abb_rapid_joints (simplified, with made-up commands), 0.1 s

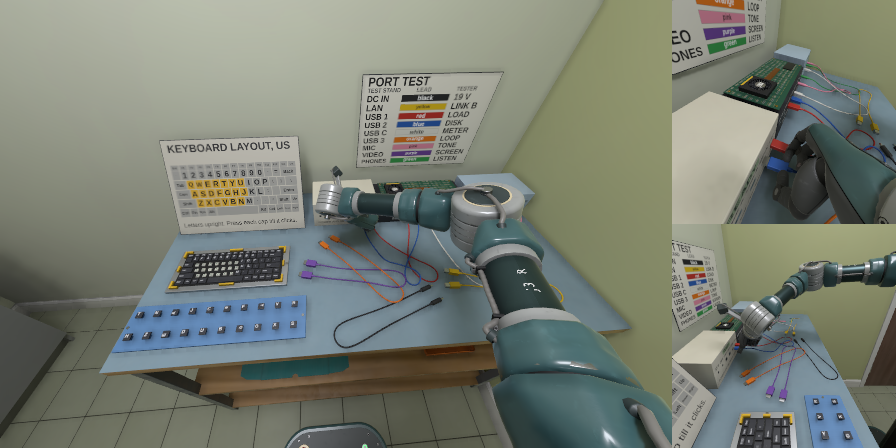R joints 85 21 -106 77 -128 95 -19, 665 -130 45, 43 0 -90, -2 -100 -1, 4, tips 17 33 107, 18 59 109, 6 45 63, -10 43 55, -22 42 51. Torso joints 668. Base. Head -4 45. Camera 135 -8 572, 70 -5 -71, -7 -100 0
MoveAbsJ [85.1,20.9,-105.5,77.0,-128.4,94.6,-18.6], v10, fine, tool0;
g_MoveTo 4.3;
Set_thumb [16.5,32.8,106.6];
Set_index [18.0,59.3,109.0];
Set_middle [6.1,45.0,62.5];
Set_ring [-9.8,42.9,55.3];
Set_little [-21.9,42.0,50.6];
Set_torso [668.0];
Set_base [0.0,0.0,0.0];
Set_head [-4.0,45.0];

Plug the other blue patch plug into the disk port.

MoveAbsJ [84.8,20.7,-105.6,76.3,-128.6,94.2,-18.8], v30, fine, tool0;
g_MoveTo 0.0;
Set_thumb [17.5,44.8,100.0];
Set_index [21.0,44.3,100.5];
Set_middle [6.1,45.0,62.6];
Set_ring [-9.9,42.7,55.5];
Set_little [-21.3,41.4,51.2];
